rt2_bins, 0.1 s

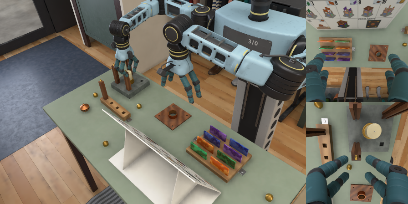R 347 -461 161, 0 0 -100, -100 -4 0, 31, tips 19 -23 131, 19 24 131, -19 23 131, -19 -24 131. L 408 -52 314, 0 0 -100, 0 -100 0, 112, tips 19 66 131, 19 -66 131, -19 -66 131, -19 66 131. Base. Camera 902 434 895, -45 -59 -67, -74 67 -10

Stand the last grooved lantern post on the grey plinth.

0 137 125 134 128 128 128 185 128 128 128 128 128 128 128 128 128 128 128 128 128 128 128 128 128 128 0 128 128 128 128 128 128 128 128 128 128 128 128 128 128 128
